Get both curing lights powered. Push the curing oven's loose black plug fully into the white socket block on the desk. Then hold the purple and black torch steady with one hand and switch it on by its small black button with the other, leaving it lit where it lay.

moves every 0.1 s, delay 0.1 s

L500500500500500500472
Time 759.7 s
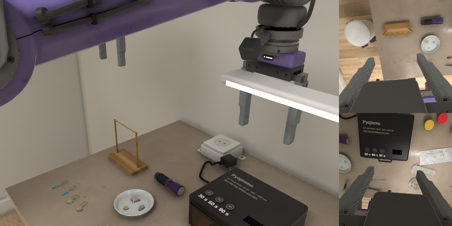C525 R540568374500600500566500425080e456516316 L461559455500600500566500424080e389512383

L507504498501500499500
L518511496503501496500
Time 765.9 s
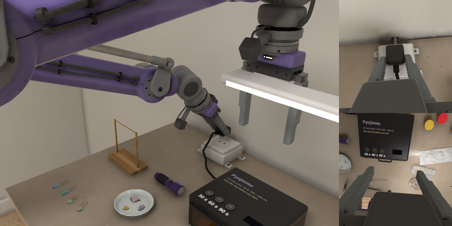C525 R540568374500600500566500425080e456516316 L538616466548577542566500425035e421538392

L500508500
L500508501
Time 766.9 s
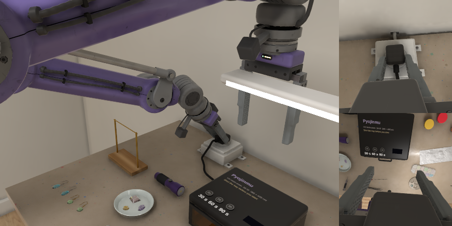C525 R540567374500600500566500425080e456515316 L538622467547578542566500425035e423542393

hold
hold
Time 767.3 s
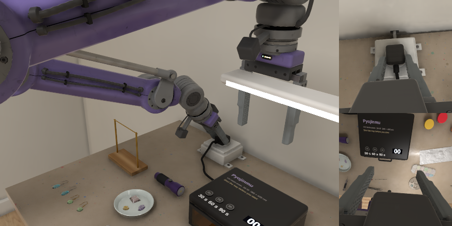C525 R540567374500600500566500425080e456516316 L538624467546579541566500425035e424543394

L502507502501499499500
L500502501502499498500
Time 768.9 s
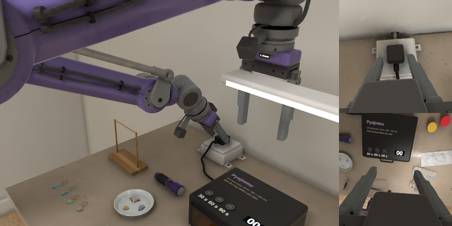C525 R538567377500600501569501428063e455515317 L537620465548577543567500425046e421538392

R473494536504482499500 L475474476500506500500
R472494537504482499500 L470479470499511500500
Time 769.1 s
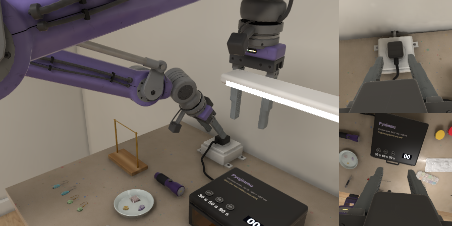C525 R533566385500600504577503436046e454515318 L533614462549577542565500424046e417532389

R473494537505482500500 L467487466499514501460
R474495537505482500500 L465494465499515501460
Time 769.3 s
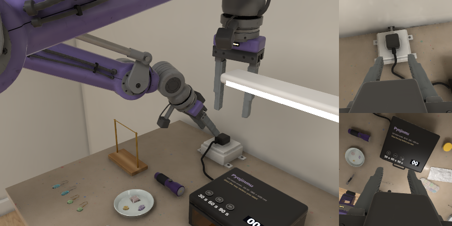C525 R527565393500600507585504448046e452515319 L527609455552577538559500419046e409524386

R475499535505482500500 L464501464499516501460
R477504531505482500500 L463508464500516501461
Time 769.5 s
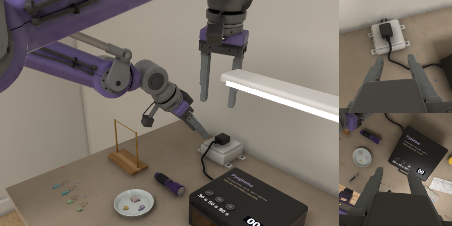C525 R521564401499599511592506460046e451515321 L519608447555577531549500413039e402518382

R480510527505482500500 L464514465500516502500
R483516523505482500500 L466518466499516502500
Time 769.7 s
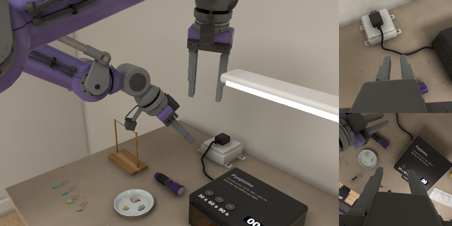C525 R516564408497599514596506474046e450516323 L510609439558577524538500408010e395513379

R486523518505482500500 L471519470499514501500
R489529513504482500500 L476516476499511501500
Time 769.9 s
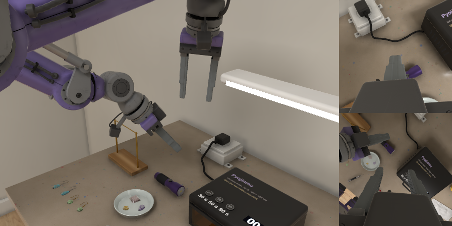C525 R512568413495598517599507488046e450516324 L503613432560578517527500404000e391511377

R492534509504482500500 L484510485499507501500
R494539506505483500500 L494505494
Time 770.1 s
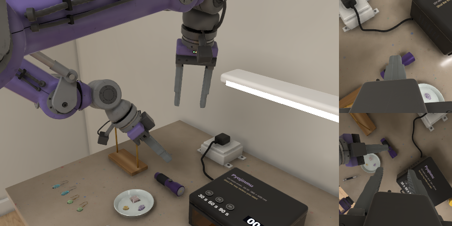C525 R509574416493598519600507502046e449516324 L497617426561578511518500402000e389510376

R496543504505483500500
R496544503504482500500
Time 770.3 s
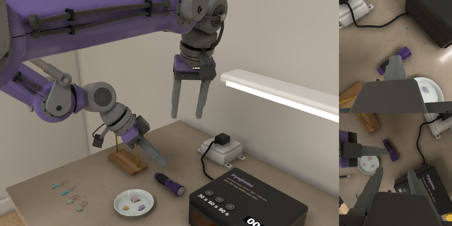C525 R508583418490597522599507516046e449515323 L495618425561579510516500401000e388509376

R496544502504482500500
R496544502505482500500
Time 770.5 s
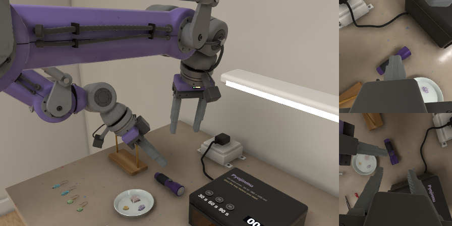C525 R507593418487596523595506530046e450516324 L496618424561579510516500401000e388509376

R496544502505482499500
R496544502504482499500
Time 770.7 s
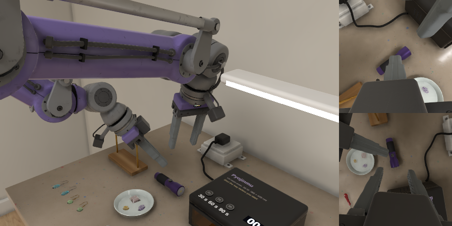C525 R506603419484595525590504543046e452518326 L496618425561579510516500401000e388509376

R496539502503484500500
R497531501503487500500 L500500500
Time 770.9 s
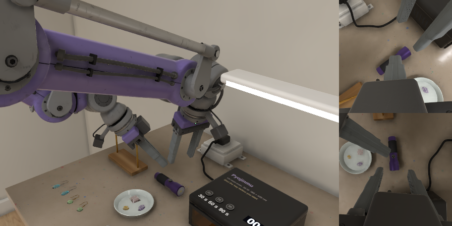C525 R505613419481595526583502555046e454520328 L496618424561579510516500401000e388509376

R498520501502492500500
R500508500
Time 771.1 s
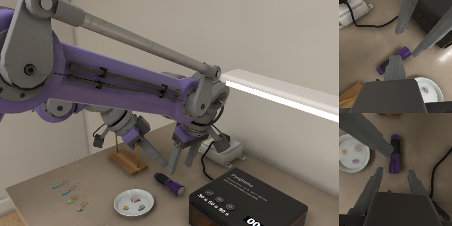C525 R504620420478594526577500563046e456522330 L496618425561579510516500401000e388509376

R500501500
R500500500500500500500
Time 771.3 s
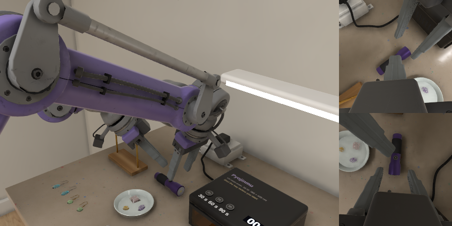C525 R504622420477594526576500565046e457523331 L496618424561579510516500401000e388509376

hold
hold
R500507500 L503504501
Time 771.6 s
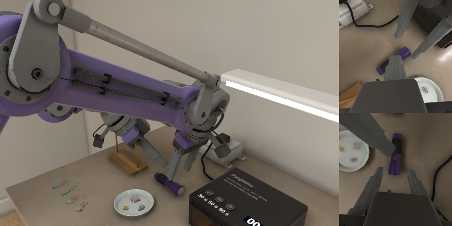C525 R504622420477594526576500566046e457523331 L496618424561579510516500401000e388509376

R499515500 L505509501
R499522501 L508513502
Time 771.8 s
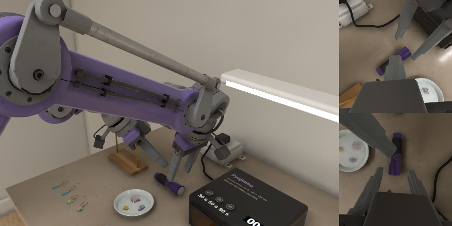C525 R504624420477594526576500565046e457524331 L496619425561579510516500401000e389510376

R499526501 L509514502
R499523501 L508513502
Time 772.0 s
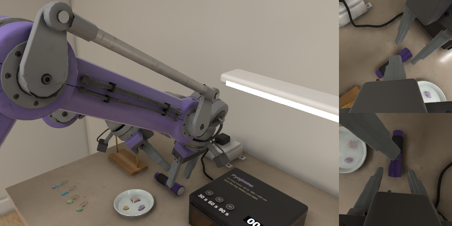C525 R504630420477594526576500565046e458525333 L498622425561579510516500401000e392511378

R500517500 L506510501
R500509500 L503505501
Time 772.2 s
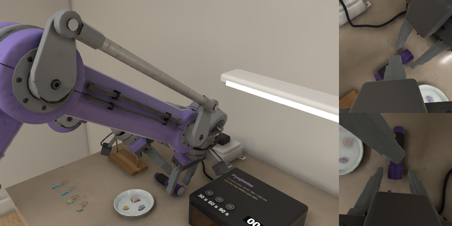C525 R504634420477594526576500565046e459527334 L500625425561579510516500401000e394513379

hold
hold
